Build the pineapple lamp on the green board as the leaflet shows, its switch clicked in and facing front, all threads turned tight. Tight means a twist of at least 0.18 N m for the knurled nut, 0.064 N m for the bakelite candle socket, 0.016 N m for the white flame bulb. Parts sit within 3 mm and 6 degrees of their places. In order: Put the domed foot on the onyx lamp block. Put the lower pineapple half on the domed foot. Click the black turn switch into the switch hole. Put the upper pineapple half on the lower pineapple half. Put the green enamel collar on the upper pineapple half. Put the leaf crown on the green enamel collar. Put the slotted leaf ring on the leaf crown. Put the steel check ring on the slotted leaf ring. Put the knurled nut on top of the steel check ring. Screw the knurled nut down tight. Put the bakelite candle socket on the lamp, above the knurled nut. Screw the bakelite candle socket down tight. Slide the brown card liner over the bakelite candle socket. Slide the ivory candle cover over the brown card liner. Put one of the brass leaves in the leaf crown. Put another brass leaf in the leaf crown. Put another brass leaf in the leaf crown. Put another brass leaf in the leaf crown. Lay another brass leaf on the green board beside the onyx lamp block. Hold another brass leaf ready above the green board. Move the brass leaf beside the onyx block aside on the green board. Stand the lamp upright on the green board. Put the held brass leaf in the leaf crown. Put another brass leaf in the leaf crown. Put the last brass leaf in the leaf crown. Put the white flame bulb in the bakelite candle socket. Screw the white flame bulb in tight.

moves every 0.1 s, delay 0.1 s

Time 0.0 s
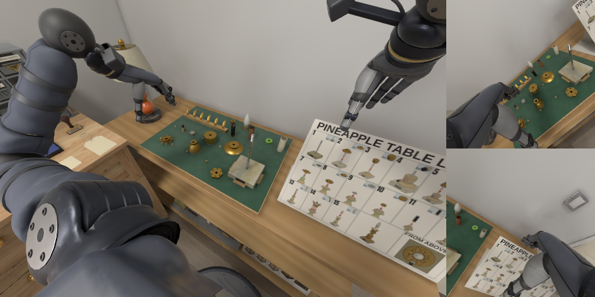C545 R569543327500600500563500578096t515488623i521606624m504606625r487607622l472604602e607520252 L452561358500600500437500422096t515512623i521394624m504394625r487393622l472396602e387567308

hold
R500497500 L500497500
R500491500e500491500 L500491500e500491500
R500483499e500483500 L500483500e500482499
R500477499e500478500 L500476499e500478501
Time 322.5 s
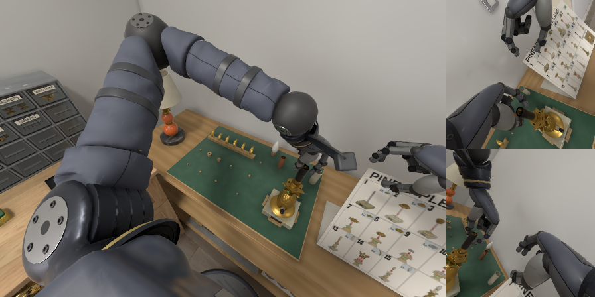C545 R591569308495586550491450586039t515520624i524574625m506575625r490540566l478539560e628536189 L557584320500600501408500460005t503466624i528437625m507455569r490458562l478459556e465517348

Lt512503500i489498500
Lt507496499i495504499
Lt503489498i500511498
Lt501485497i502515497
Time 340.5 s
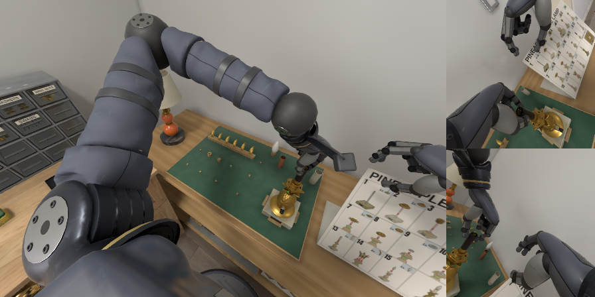C545 R591569308495586550491450586039t515520624i524574625m506575625r490540566l478539560e628536189 L557584320500600501408501460006t517467624i516437625m507455569r490458562l478459556e465517349

Lt497487496i503514496
Lt497486496
Lt498485496i504514495
Lt498485496i504515495
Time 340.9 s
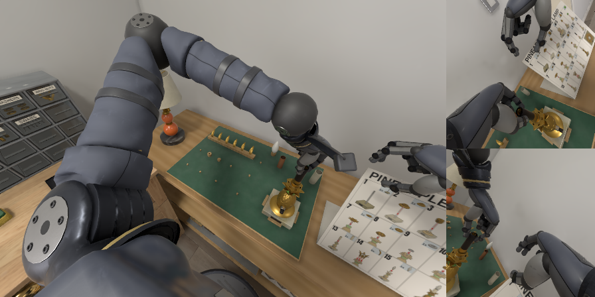C545 R591569308495586550491450586039t515520624i524574625m506575625r490540566l478539560e628536189 L557584320500600501408501460005t513467625i518438626m507455569r490458562l478459556e465517349

Lt499484496
Lt500483497i501515496
Li500514496
Lt503484497i499514496
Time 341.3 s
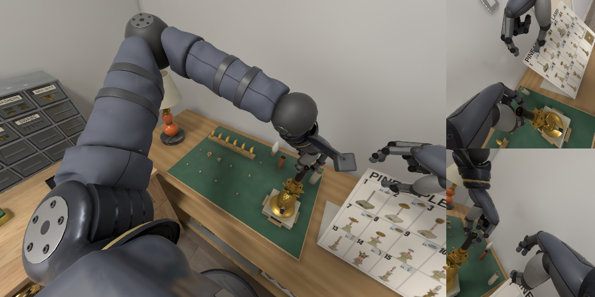C545 R591569308495586550491450586039t515520624i524574625m506575625r490540566l478539560e628536189 L557584320500600501408501460001t507465625i524441625m507455569r490458562l478459556e465517349

Lt497498500i504500500
Lt495501500i504497500
Lt497502499i503495500
Lt502505499i498494500
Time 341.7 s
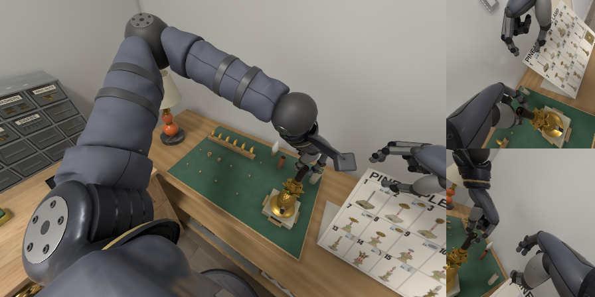C545 R591569308495586550491450586039t515520624i524574625m506575625r490540566l478539560e628536189 L557584320500600501409501460001t501464625i529441625m507455569r490458562l478459556e465517349

Lt509507500i491493500
Lt514507500i487494500
Lt512503500i489497500
Lt507497499i494504499
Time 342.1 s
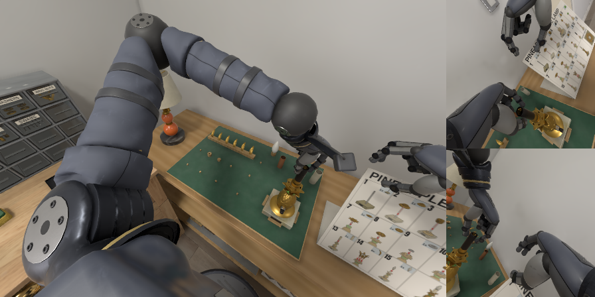C545 R591569308495586550491450586039t515520624i524574625m506575625r490540566l478539560e628536189 L557584320500600501408501460011t512470625i519433625m507455569r490458562l478459556e465517349

Lt503489498i500511498
Lt501485497i502515497
Lt498487497i503515497
Lt497487496i502514496
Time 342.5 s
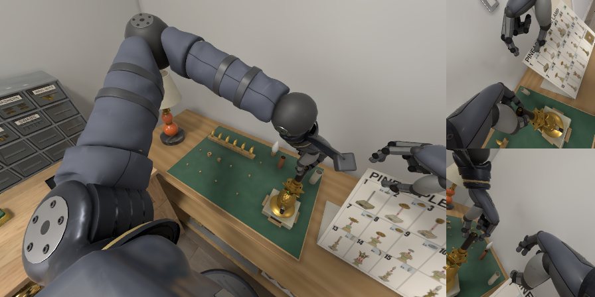C545 R591569308495586550491450586039t515520624i524574625m506575625r490540566l478539560e628536189 L557584320500600501408501460006t517467624i516437625m507455569r490458562l478459556e465517349

L500501500t497487496i503514495
Lt498486496i503514495
Lt498485496i504514495
Lt499484497i503514496
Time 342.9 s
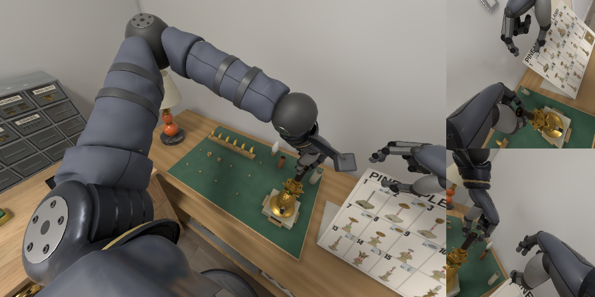C545 R591569308495586550491450586039t515520624i524574625m506575625r490540566l478539560e628536189 L557584320500600501408501460005t512467624i519438625m507455569r490458562l478459556e465517349

Lt500483497i502515496
hold
Lt503484497i499514496
Lt497497500i503501500
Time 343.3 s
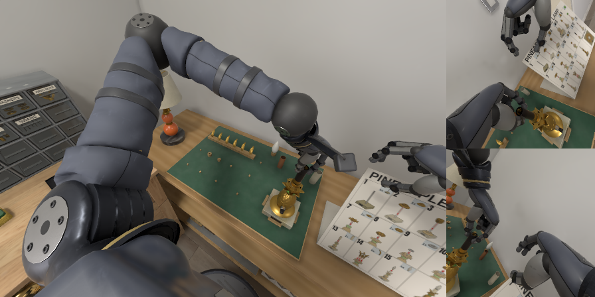C545 R591569308495586550491450586039t515520624i524574625m506575625r490540566l478539560e628536189 L557584320500600501408501460000t506464625i525442626m507455569r490458562l478459556e465517349

Lt496500500i505498500
Lt496501500i504497500
Lt500503499i500495500
Lt507506499i494493500
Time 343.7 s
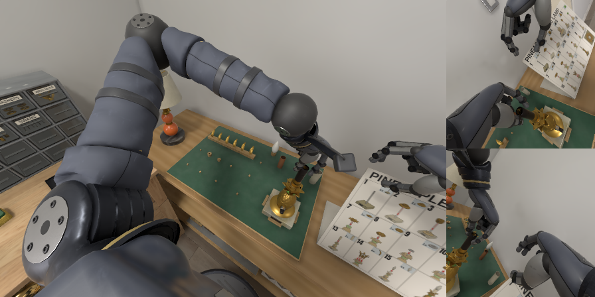C545 R591569308495586550491450586039t515520624i524574625m506575625r490540566l478539560e628536189 L557584320500600501408500460002t501465625i530440626m507455569r490458562l478459556e465517349

Lt513507500i489493500
Lt514506500i488495500
Lt509500499i492501499
Lt504492498i497509498
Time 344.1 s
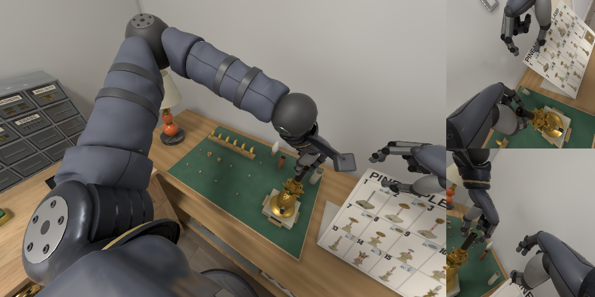C545 R591569308495586550491450586039t515520624i524574625m506575625r490540566l478539560e628536189 L557584320500600501408500460012t515471625i517433626m507455569r490458562l478459556e465517349

Lt501485497i501515497
Lt497486497i502515497
hold
Lt497487496i503514496
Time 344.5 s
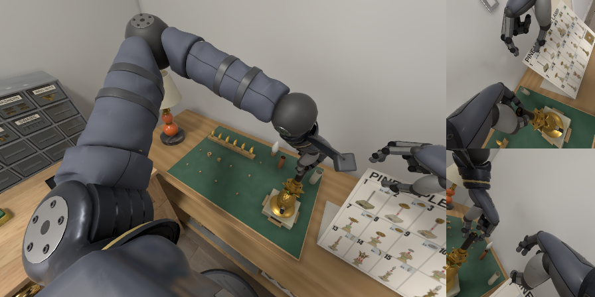C545 R591569308495586550491450586039t515520624i524574625m506575625r490540566l478539560e628536189 L557584320500600501408501460005t516467624i516437626m507455569r490458562l478459556e465517349

Lt498486496i504514495
Lt498485496i504514495
Lt498484496i503514495
Lt499483497i502514496
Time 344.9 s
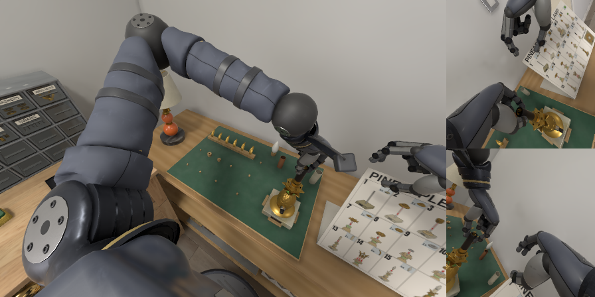C545 R591569308495586550491450586039t515520624i524574625m506575625r490540566l478539560e628536189 L557584320500600501408501460004t511467624i520439625m507455569r490458562l478459556e465517349

Li501514496
Lt502483497i500514496
Lt497497499i503502500
Lt496499499i504499500
